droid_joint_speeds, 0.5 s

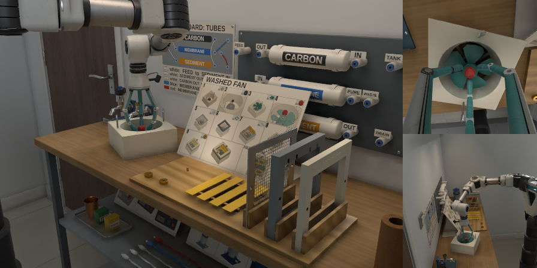R joints 86 42 -105 85 -91 73 10, 553 -186 79, 0 0 -100, -84 -54 0, 41, tips 0 -27 200, 23 14 199, -23 13 199. Torso joints 479. Base. Camera -600 -951 513, 86 39 -32, 41 -91 -1

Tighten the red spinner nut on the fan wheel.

[0.00, 0.00, 0.00, 0.00, 0.00, 0.00, 0.00, 0.87, 0.000, 0.021, 0.000, -0.016, -0.010, 0.000, 0.016, -0.008, 0.000, 0.000, 0.000, 0.000, 0.000]
